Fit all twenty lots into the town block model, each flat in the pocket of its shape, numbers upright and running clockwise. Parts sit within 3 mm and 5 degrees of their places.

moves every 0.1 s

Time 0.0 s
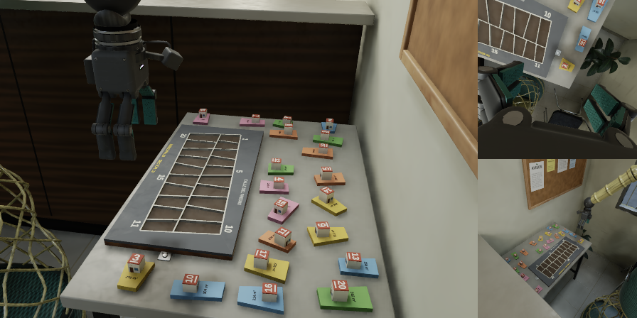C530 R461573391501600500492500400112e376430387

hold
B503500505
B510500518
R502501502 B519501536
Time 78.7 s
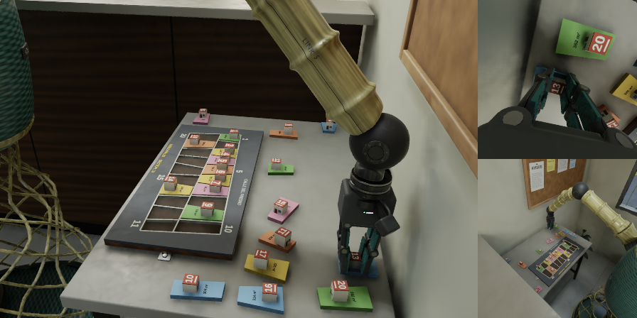C530 R555626386500600500401500511023e474487418

R490475506
R480468511
R466472519500501500500
R454483524
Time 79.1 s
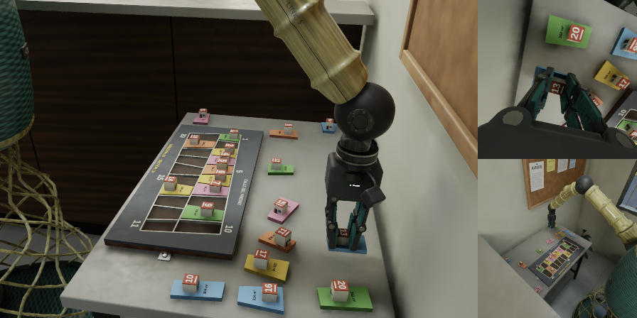C530 R547615390501600500401501512023e467473421

R448492527
R447497527
R447500528500501501500
R447500528e481475509
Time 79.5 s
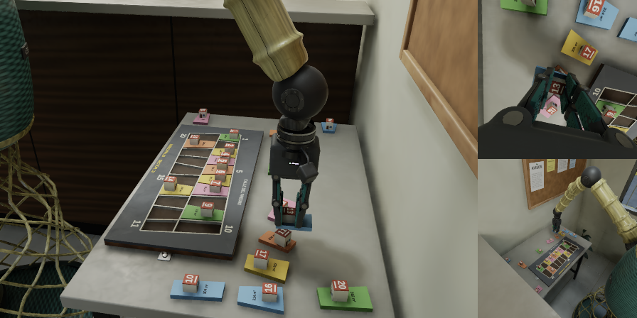C530 R524613402501600500401501513023e458459428

R446499528e481476508
R446499527501501501500e482478510
R447500527e483480511
R447500528e483482510
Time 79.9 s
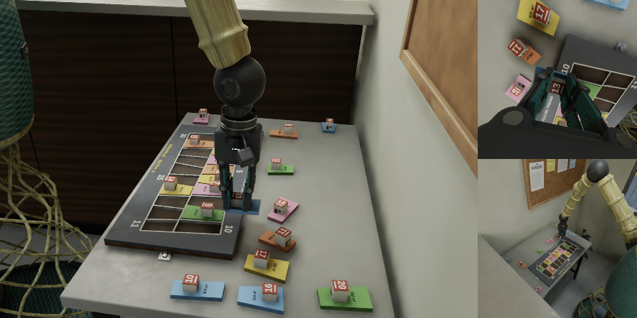C530 R500613414501600500401501514023e450449432

R447499528500501501500
R447499527
R448502527
R451506526
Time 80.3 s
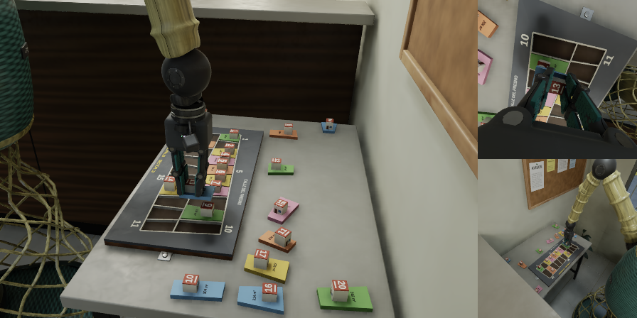C530 R479613424500600500401500515023e443442436

R461513520500501500500
R474518513
R488517506501500501500
R497511502
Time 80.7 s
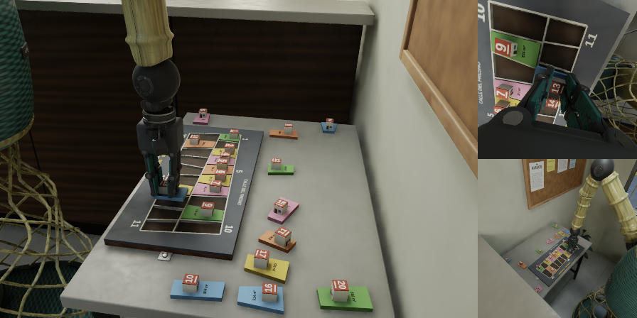C530 R464620432500600500401500515023e446445436

hold
hold
R499500500
hold
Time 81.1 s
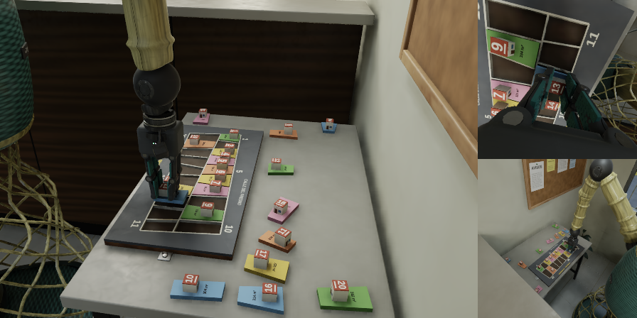C530 R464621432500600500401500515023e447446435

hold
R501501501
R501504501
R500507500
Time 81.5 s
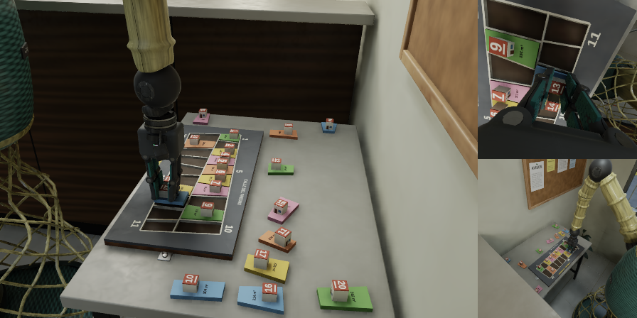C530 R464623432500600500401500515023e448447435

R500509500
R500507500
R500504500
R500502500
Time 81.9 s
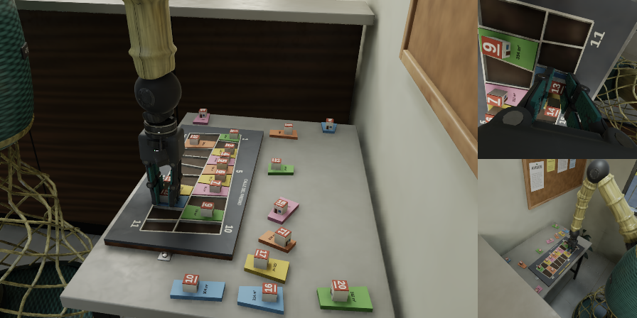C530 R464625432500600500401500515023e450449434

hold
hold
R500502500500501500517
hold
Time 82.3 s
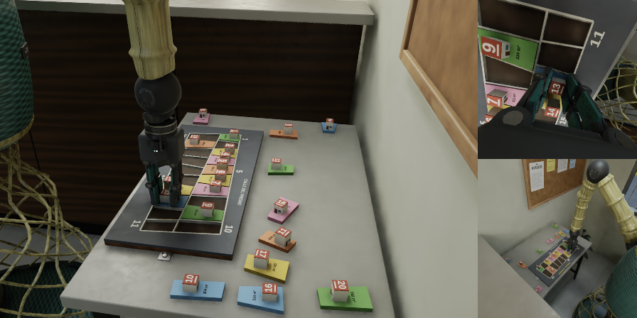C530 R464625432500600500401500516028e450449434

R500501500500500500500
hold
hold
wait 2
R500494500
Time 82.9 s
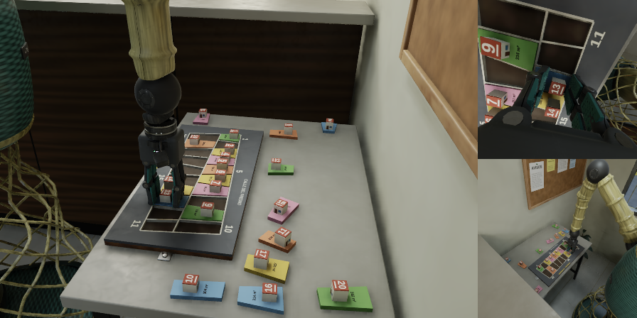C530 R464626432500600500401500516040e450449434

R500487500
R500477500
R502471498
R513476490500499500500
